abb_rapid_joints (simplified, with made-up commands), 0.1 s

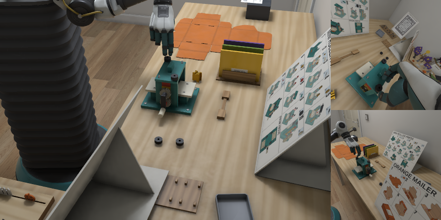R joints 35 -5 75 -44 -107 79, 521 -297 164, 0 0 -100, -2 -100 0, 31, tips 15 24 124, 24 70 125, 7 70 125, -10 40 66, -22 40 59. Torso joints 428. Base. Camera 521 -1348 720, -1 79 -61, 100 0 -1
MoveAbsJ [35.2,-5.3,74.9,-44.0,-107.3,79.5], v10, fine, tool0;
g_MoveTo 30.8;
Set_thumb [15.0,23.9,124.4];
Set_index [23.9,69.6,125.1];
Set_middle [6.6,69.8,125.4];
Set_ring [-9.8,40.3,66.1];
Set_little [-21.8,39.6,59.0];
Set_torso [427.6];
Set_base [0.0,0.0,0.0];

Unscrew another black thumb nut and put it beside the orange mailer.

MoveAbsJ [35.5,-5.3,74.2,-43.9,-107.8,81.0], v30, fine, tool0;
Set_thumb [15.0,23.7,124.4];
Set_index [23.9,70.0,125.5];
Set_ring [-9.8,40.3,65.9];
Set_little [-21.6,39.6,59.1];
Set_base [-0.1,0.0,0.0];
